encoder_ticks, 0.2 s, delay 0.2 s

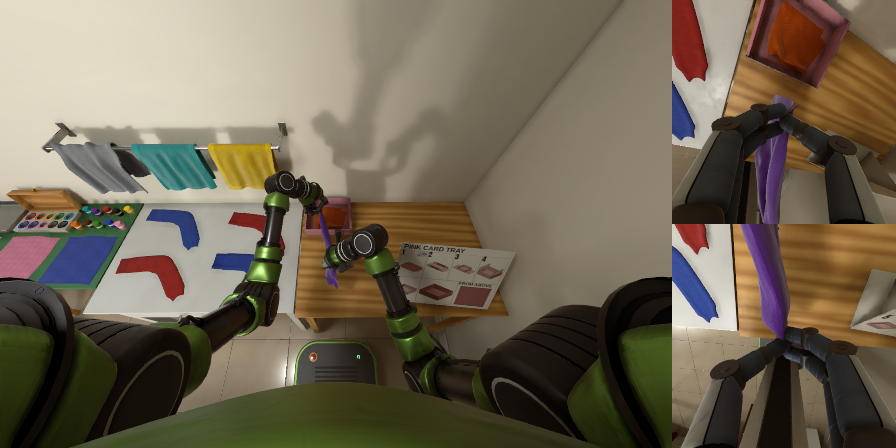R joints -25 -6 124 38 -96 114, 391 -5 302, 13 5 -99, 17 -99 -3, 0, tips 0 -5 141, 12 7 145, -12 6 144. L joints -6 19 91 43 -81 117, 630 73 302, 16 -14 -98, 31 -93 18, 0, tips 0 4 141, 12 -6 144, -12 -6 144. Torso joints 808. Base. Head 0 57. Camera 103 0 1020, 54 0 -84, 0 -100 0
1765,1984,3458,2481,956,3347,0,0,-5,141,12,7,145,-12,6,144,1981,2264,3082,2534,1125,3377,0,0,4,141,12,-6,144,-12,-6,144,808,0,0,2048,2047,2701

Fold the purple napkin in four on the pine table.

1816,1972,3476,2444,912,3264,0,0,6,135,12,-3,140,-12,-4,139,1942,2278,3068,2475,1171,3459,0,0,-7,135,12,4,139,-12,4,139,808,0,0,2048,2048,2701
